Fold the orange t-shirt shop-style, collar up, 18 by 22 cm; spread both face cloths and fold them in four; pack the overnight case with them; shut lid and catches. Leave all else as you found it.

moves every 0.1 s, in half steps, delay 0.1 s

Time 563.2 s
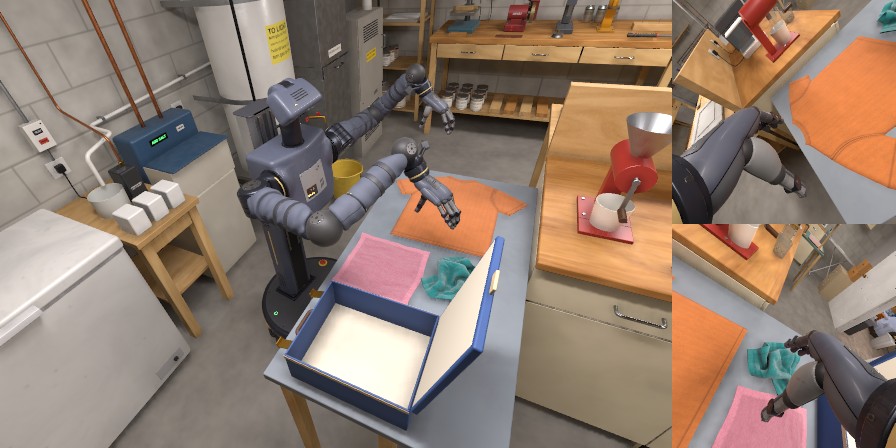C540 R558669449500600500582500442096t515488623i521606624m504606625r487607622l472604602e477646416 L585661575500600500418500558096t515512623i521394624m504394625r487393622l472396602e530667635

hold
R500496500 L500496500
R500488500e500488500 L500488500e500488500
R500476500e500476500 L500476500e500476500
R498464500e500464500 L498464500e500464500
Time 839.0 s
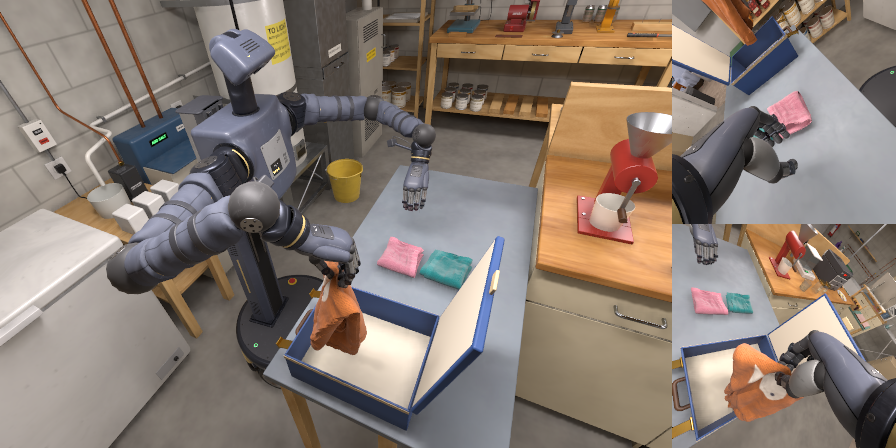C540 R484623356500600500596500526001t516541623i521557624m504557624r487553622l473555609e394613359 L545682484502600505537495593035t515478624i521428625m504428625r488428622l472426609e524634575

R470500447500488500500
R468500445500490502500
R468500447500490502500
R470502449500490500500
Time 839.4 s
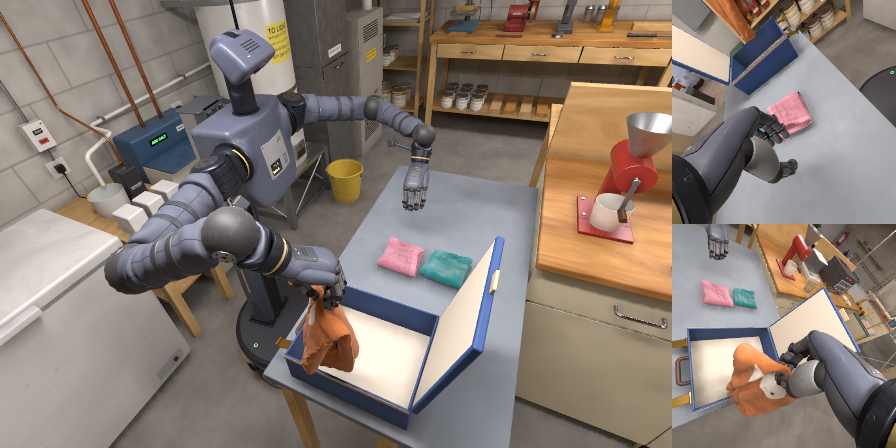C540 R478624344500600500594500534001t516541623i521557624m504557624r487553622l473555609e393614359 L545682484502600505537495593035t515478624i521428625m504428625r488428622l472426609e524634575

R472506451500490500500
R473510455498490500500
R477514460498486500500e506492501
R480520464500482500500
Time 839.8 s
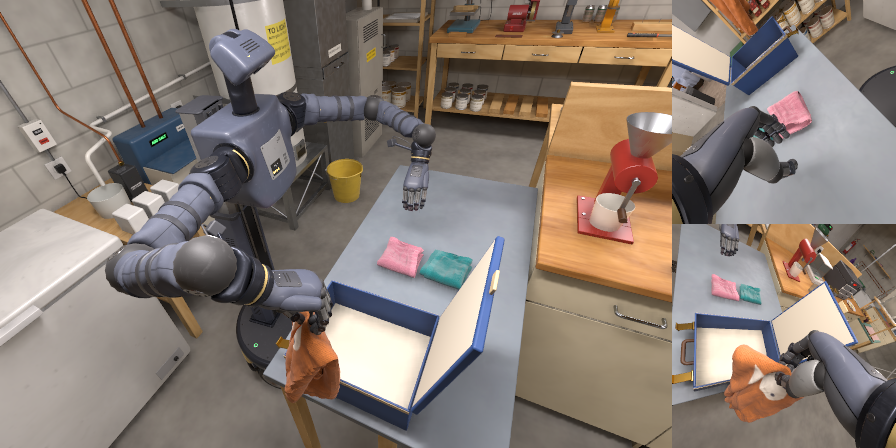C540 R472625334500600500591500542001t516541623i521557624m504557624r487553622l473555609e393614359 L545682484502600505537495593035t515478624i521428625m504428625r488428622l472426609e524634575

R482524468500482500500
R485530472500482502500
R487530475500482500500
R487532477498482500500
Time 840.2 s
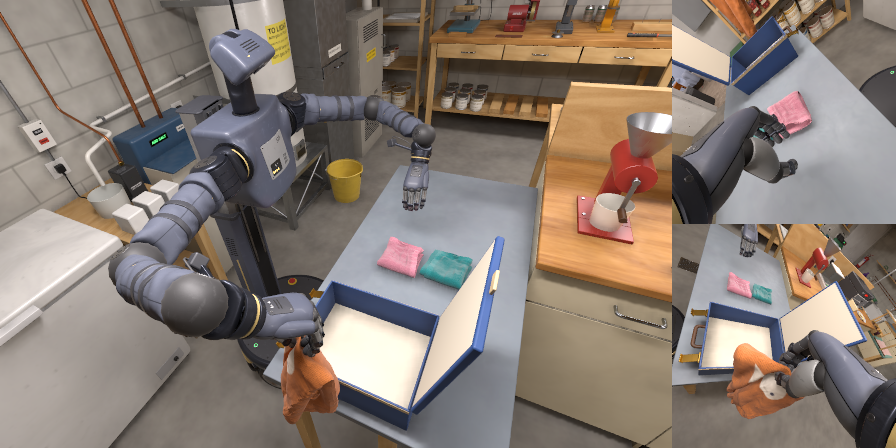C540 R468631327500600500584500554001t516541623i521557624m504557624r487553622l473555609e395613359 L545682484502600505537495593035t515478624i521428625m504428625r488428622l472426609e524634575

R488534479498482500500
R490536483500480500500
R492540487500480500500
R495544491500480500500
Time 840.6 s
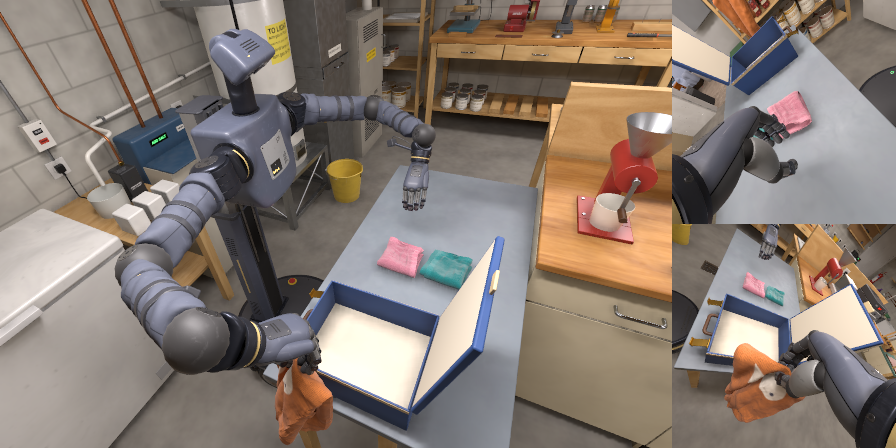C540 R466639323500600500576500565001t516541623i521557624m504557624r487553622l473555609e398613358 L545682484502600505537495593035t515478624i521428625m504428625r488428622l472426609e524634575

R497546494500480502500
R498548496500478500500
R500550498500478500500
R500550498500480500500
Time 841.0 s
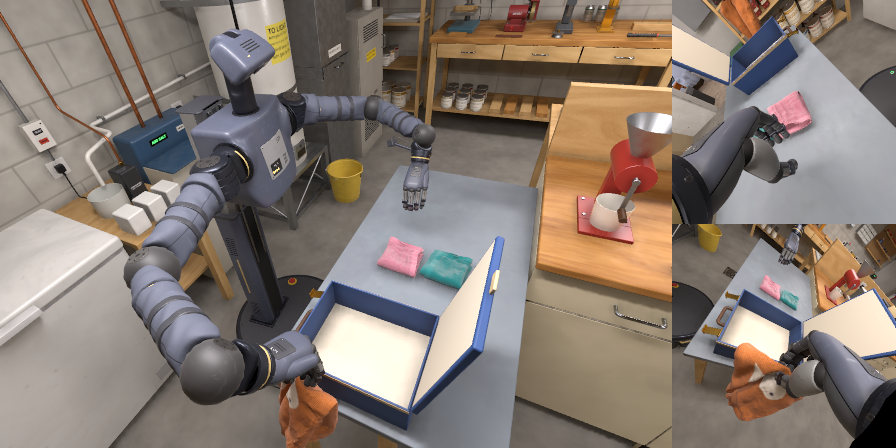C540 R465649322500600500564500576001t516541623i521557624m504557624r487553622l473555609e402615358 L545682484502600505537495593035t515478624i521428625m504428625r488428622l472426609e524634575

R500548500500480500500
R500546502500480500500
R500542502498486500500
R500540502498492500500
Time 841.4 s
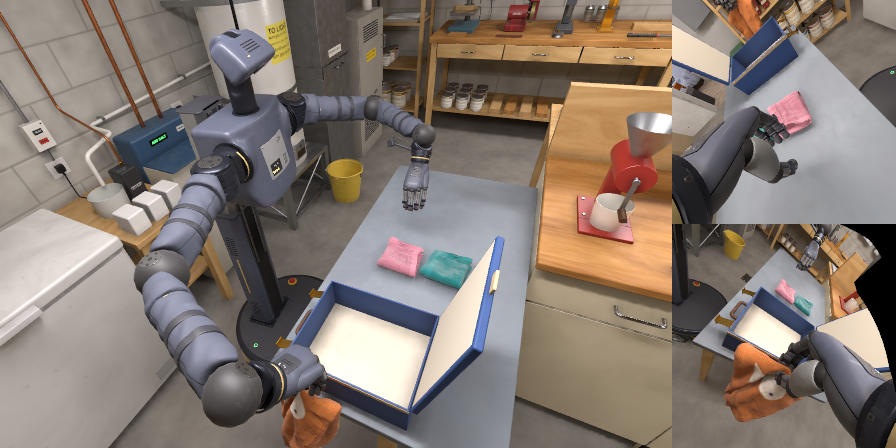C540 R465660322500600500553500585001t516541623i521557624m504557624r487553622l473555609e405617357 L545682484502600505537495593035t515478624i521428625m504428625r488428622l472426609e524634575

R500538504500496500500
R502536504500496500500e502504500
R502534504500494500500e504502500
R502532504
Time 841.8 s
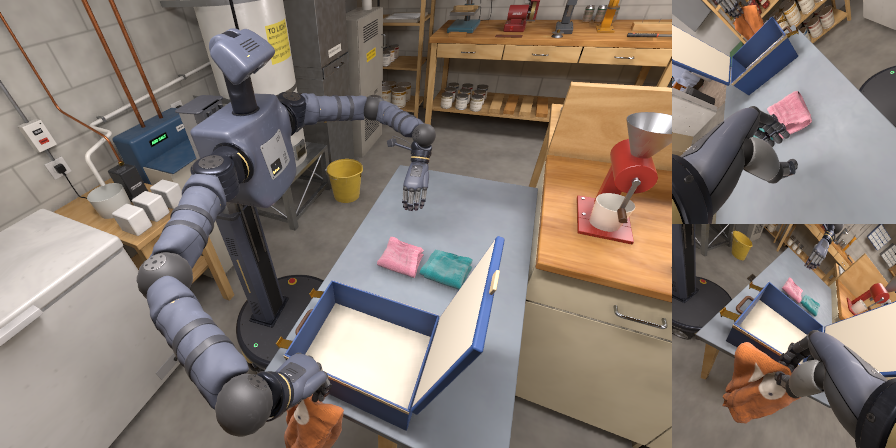C540 R466669322500600500549500587001t516541623i521557624m504557624r487553622l473555609e406619357 L545682484502600505537495593035t515478624i521428625m504428625r488428622l472426609e524634575

R500532504500496500500
R500532504500496500500
R500520502
R500506502
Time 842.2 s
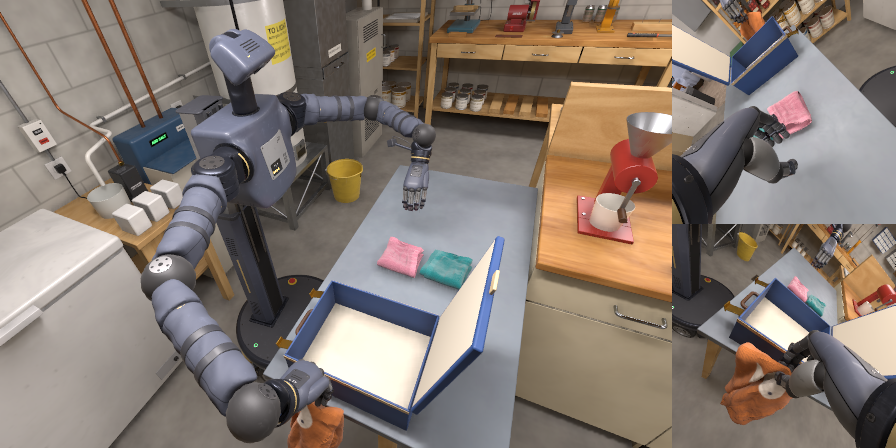C540 R466675323500600500546500589001t516541623i521557624m504557624r487553622l473555609e407621357 L545682484502600505537495593035t515478624i521428625m504428625r488428622l472426609e524634575

hold
hold
hold
hold
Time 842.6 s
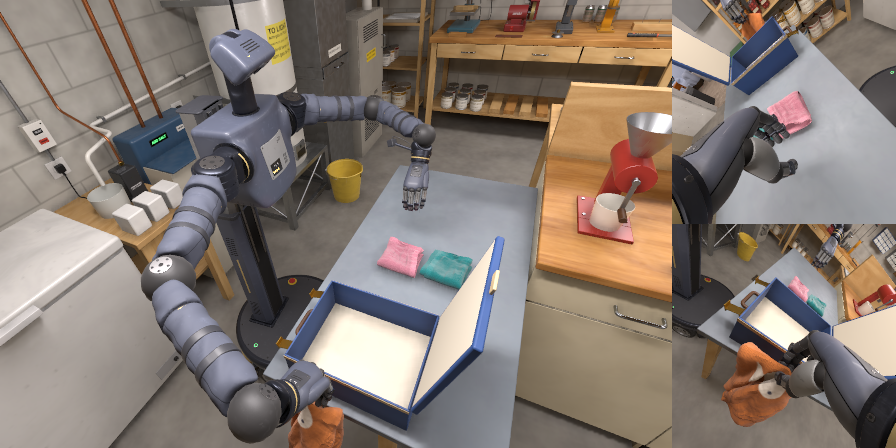C540 R466675323500600500547500589001t516541623i521557624m504557624r487553622l473555609e407621357 L545682484502600505537495593035t515478624i521428625m504428625r488428622l472426609e524634575

hold
hold
hold
hold
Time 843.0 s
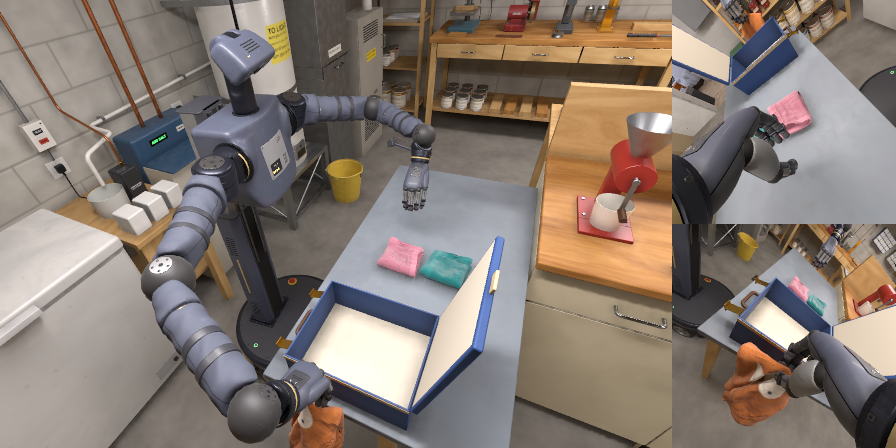C540 R466675323500600500547500588001t516541623i521557624m504557624r487553622l473555609e407621357 L545682484502600505537495593035t515478624i521428625m504428625r488428622l472426609e524634575

hold
hold
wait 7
R505502511
R513504525
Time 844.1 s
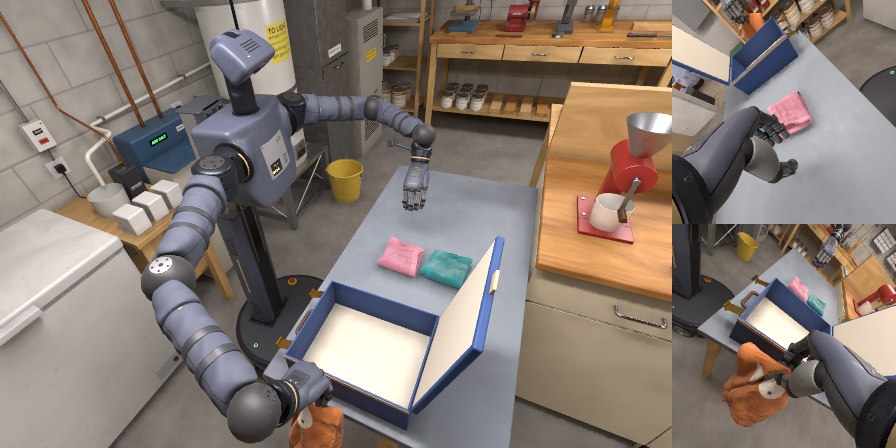C540 R466675323500600500547500588001t516541623i521557624m504557624r487553622l473555609e407621357 L545682484502600505537495593035t515478624i521428625m504428625r488428622l472426609e524634575

R515506528
R515506528
R515506528
R513506529
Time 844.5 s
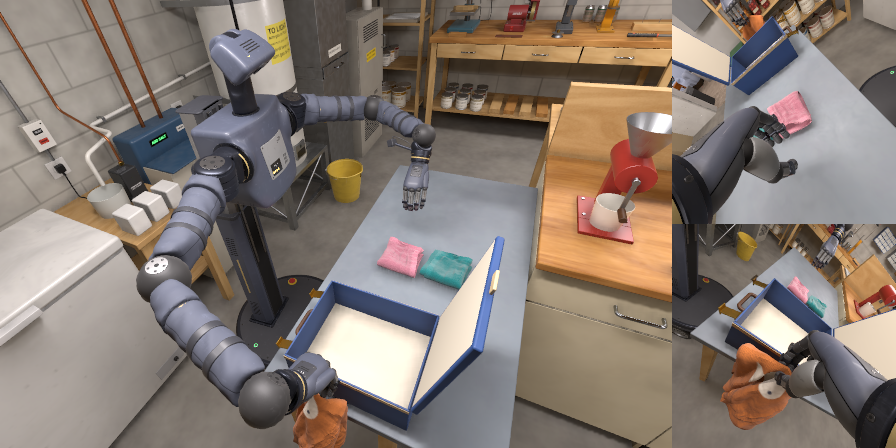C540 R469676328500600500547500589001t516541623i521557624m504557624r487553622l473555609e404621358 L545682484502600505537495593035t515478624i521428625m504428625r488428622l472426609e524634575

R513506529
R513504527
R515504526
R513504525
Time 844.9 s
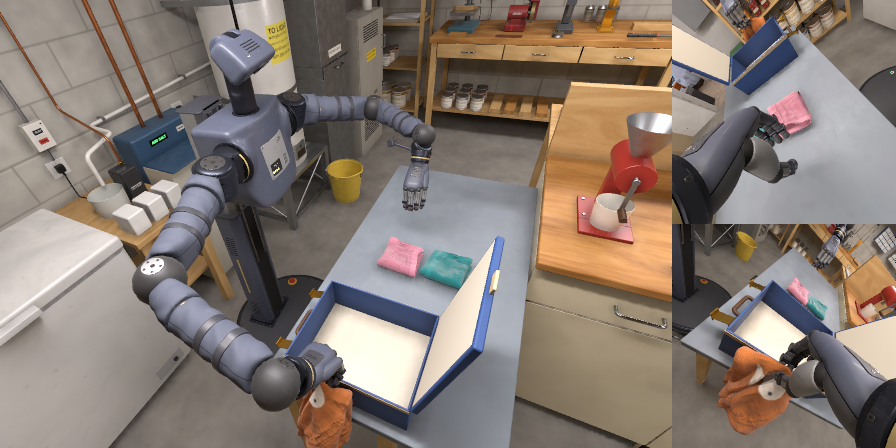C540 R472678334500600500547500588001t516541623i521557624m504557624r487553622l473555609e402621358 L545682484502600505537495593035t515478624i521428625m504428625r488428622l472426609e524634575

R513504525
R511502523
R511502523
R511504523
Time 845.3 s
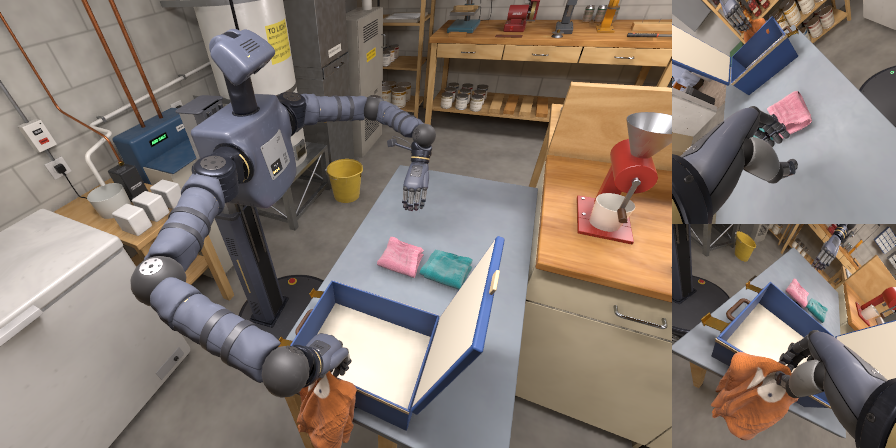C540 R475679340500600500547500589001t516541623i521557624m504557624r487553622l473555609e402622358 L545682484502600505537495593035t515478624i521428625m504428625r488428622l472426609e524634575

R511504523
R513502523
R513502523
R511504523
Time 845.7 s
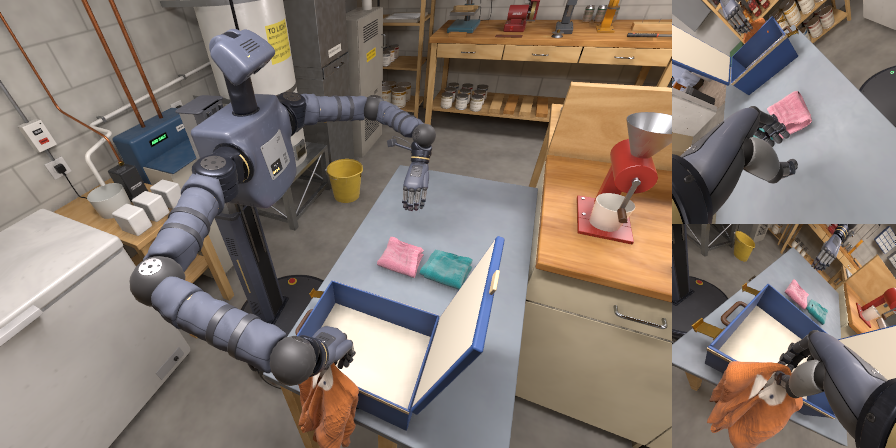C540 R477680344500600500547500588001t516541623i521557624m504557624r487553622l473555609e401622358 L545682484502600505537495593035t515478624i521428625m504428625r488428622l472426609e524634575

R510504521
R508502519
R510502517
R510504517
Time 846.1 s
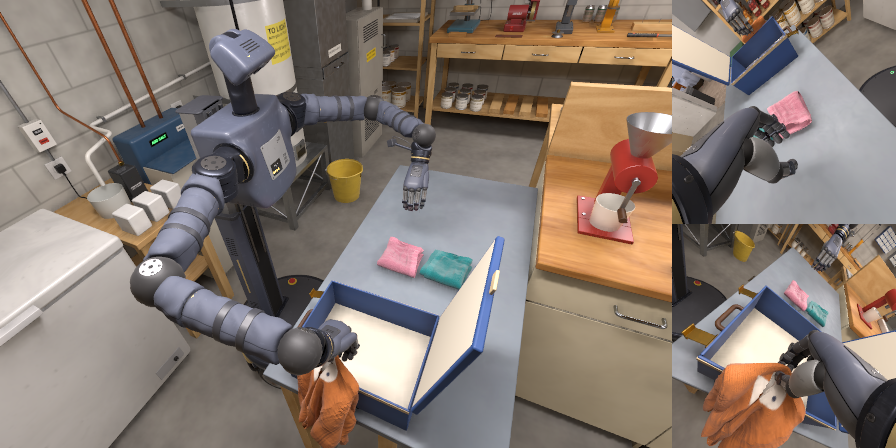C540 R479680349500600500547500588001t516541623i521557624m504557624r487553622l473555609e401622358 L545682484502600505537495593035t515478624i521428625m504428625r488428622l472426609e524634575

R508504517
R508504517e500496500
R508504517e506494497
R510504517
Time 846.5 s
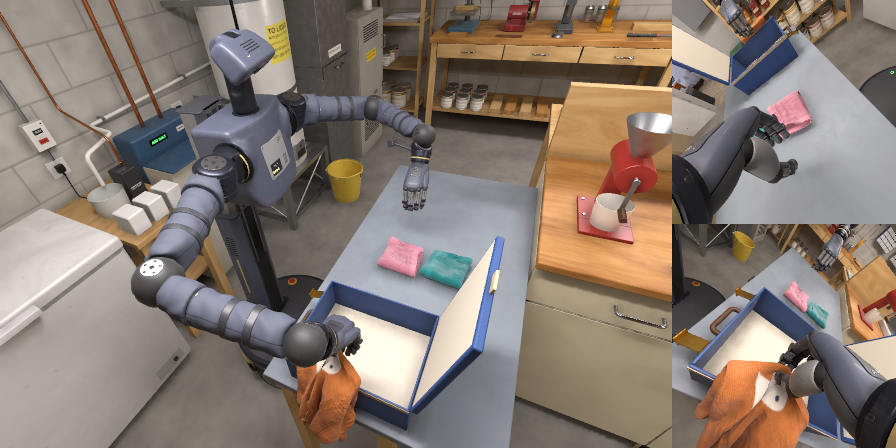C540 R481681352500600500547500588001t516541623i521557624m504557624r487553622l473555609e402622358 L545682484502600505537495593035t515478624i521428625m504428625r488428622l472426609e524634575

R510504517
R508504517i500495499
hold
hold
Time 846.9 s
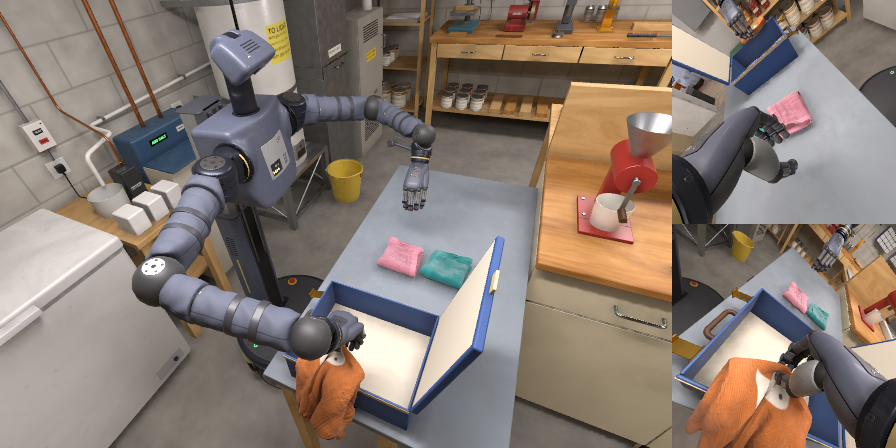C540 R483682356500600500547500588001t516541623i521557624m504557624r487553622l473555609e402622358 L545682484502600505537495593035t515478624i521428625m504428625r488428622l472426609e524634575

hold
hold
hold
R500500502
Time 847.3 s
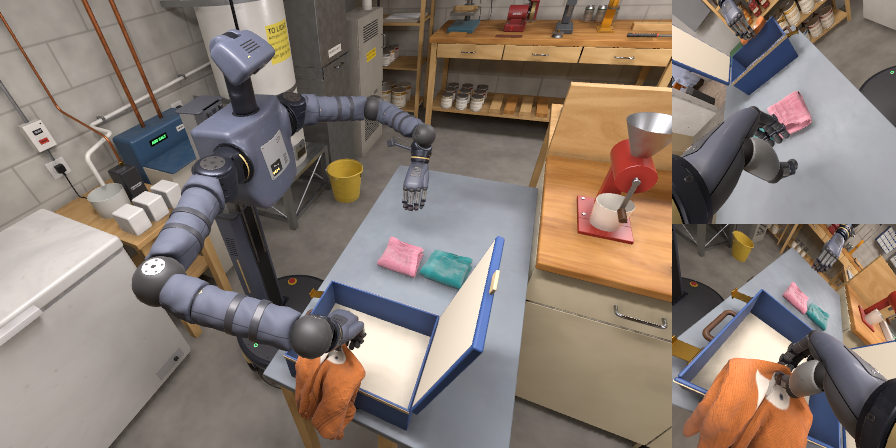C540 R483682356500600500547500588001t516541623i521557625m504557624r487553622l473555609e402622358 L545682484502600505537495593035t515478624i521428625m504428625r488428622l472426609e524634575

hold
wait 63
R505502506
R507506511
R508506515
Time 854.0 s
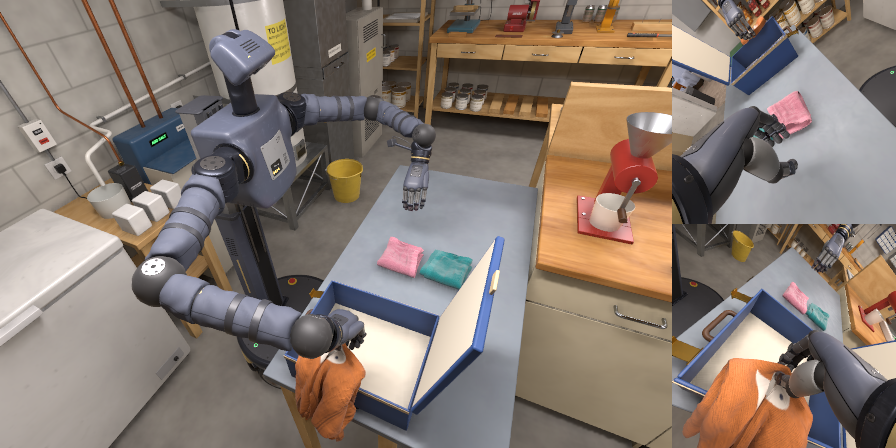C540 R484683357500600500547500588001t516541623i521557625m504557624r487553622l473555609e403622358 L545682484502600505537495593035t515478624i521428625m504428625r488428622l472426609e524634575

R508506517
R508506517
R508506515
R508506513
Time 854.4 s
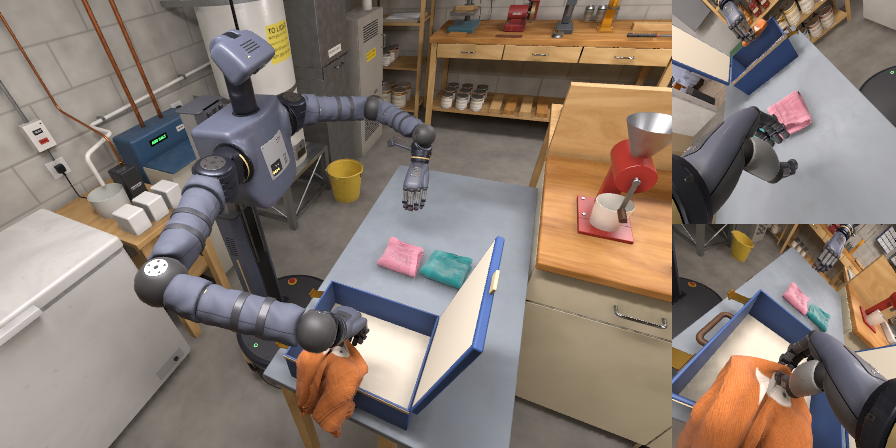C540 R485684360500600500547500588001t516541623i521557625m504557624r487553622l473555609e403622358 L545682484502600505537495593035t515478624i521428625m504428625r488428622l472426609e524634575

R508508515
R506508515
R506506515
R508506513
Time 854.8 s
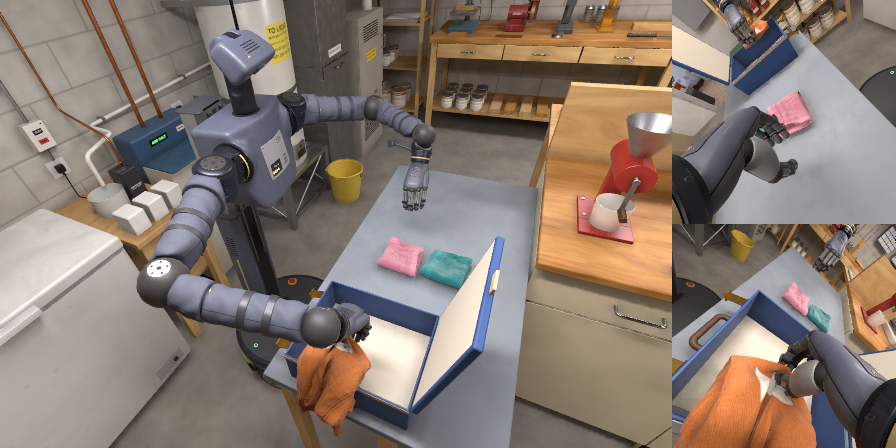C540 R487686363500600500547500588001t516541623i521557625m504557624r487553622l473555609e404623358 L545682484502600505537495593035t515478624i521428625m504428625r488428622l472426609e524634575

R508506513502500498500
R508506513
R508504513502498498500
R506504513502498500500
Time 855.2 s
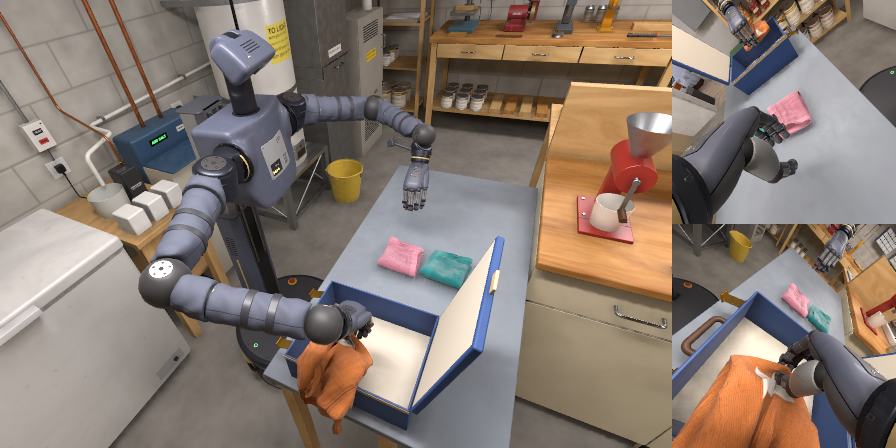C540 R488687366501600501547499588001t516541623i521557625m504557624r487553622l473555609e405623358 L545682484502600505537495593035t515478624i521428625m504428625r488428622l472426609e524634575

R506506513504500500500
R508506513
R508506513
R506504513502500498500
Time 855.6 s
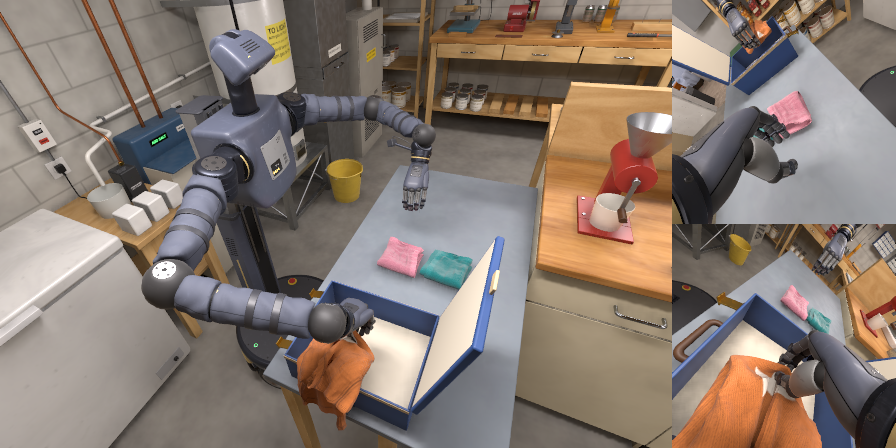C540 R490688369501600503546497589001t516541623i521557625m504557624r487553622l473555609e406624358 L545682484502600505537495593035t515478624i521428625m504428625r488428622l472426609e524634575

R506504513
R508504513502500498500
R507506511502500500500
R503504508502500500500
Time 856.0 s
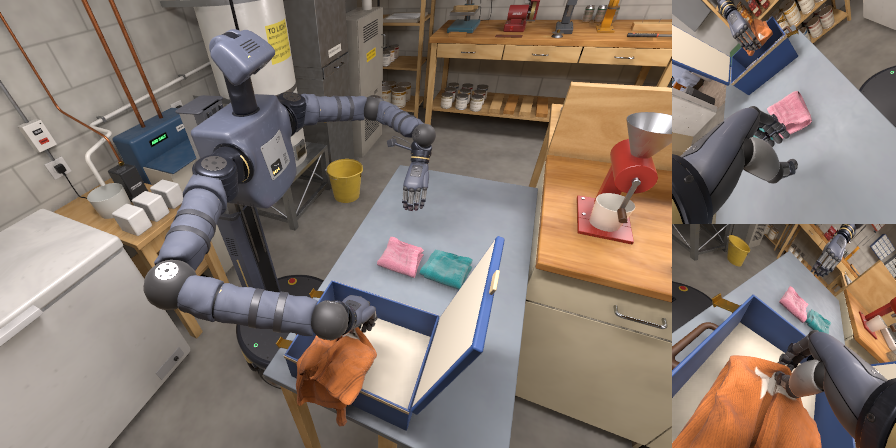C540 R492690372502600504546495589001t516541623i521557625m504557624r487553622l473555609e407625358 L545682484502600505537495593035t515478624i521428625m504428625r488428622l472426609e524634575

hold
hold
hold
hold
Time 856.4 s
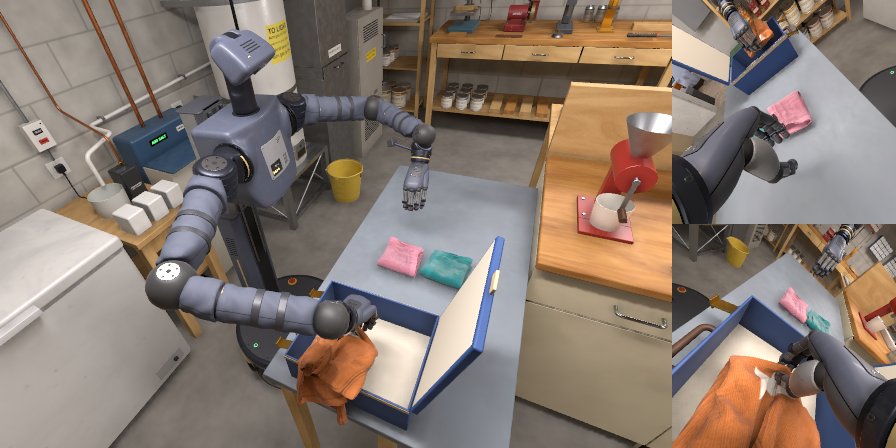C540 R492690372502600505546495589001t516541623i521557625m504557624r487553622l473555609e407625358 L545682484502600505537495593035t515478624i521428625m504428625r488428622l472426609e524634575

hold
hold
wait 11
R505502506502500500500
R508506513504500498500
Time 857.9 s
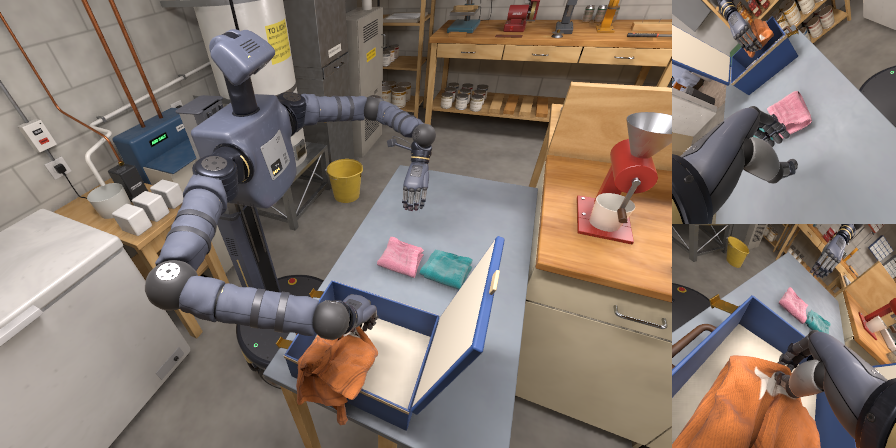C540 R492690372502600505546495589001t516541623i521557625m504557624r487553622l473555609e407625358 L545682484502600505537495593035t515478624i521428625m504428625r488428622l472426609e524634575

R508508515506500497500
R508506515506500497500
R508506515506500497500
R506506515504500498500
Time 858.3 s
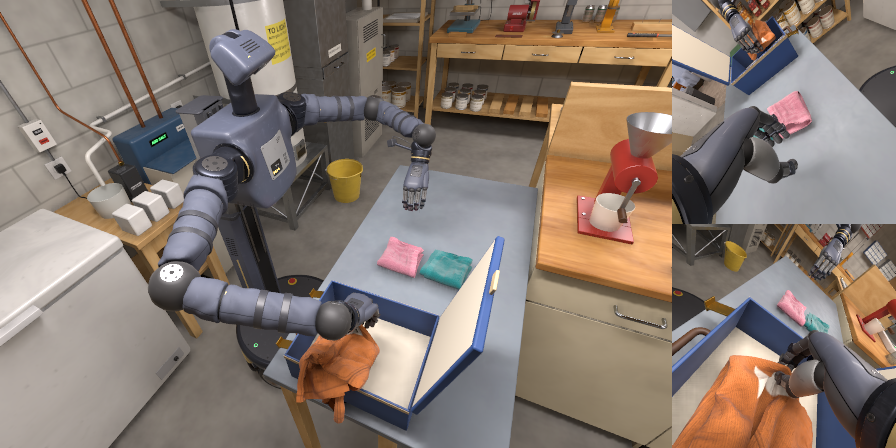C540 R493691375504600508546491588001t516541623i521557625m504557624r487553622l473555609e408626358 L545682484502600505537495593035t515478624i521428625m504428625r488428622l472426609e524634575

R506506513504500498500
R508506513506500495500
R508508515506500495500
R508508515506500497500
